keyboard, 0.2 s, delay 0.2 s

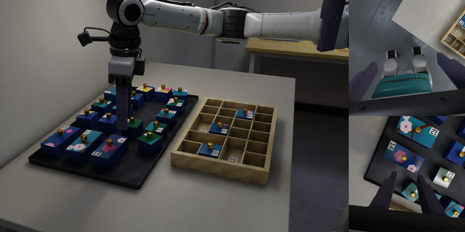R -125 370 667, -9 100 0, 2 0 100, 44. L 243 122 378, 0 100 0, -38 0 92, 128. Base. Camera 484, 0 48 88, 100 1 0

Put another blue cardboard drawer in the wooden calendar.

R> a5 f9 s2
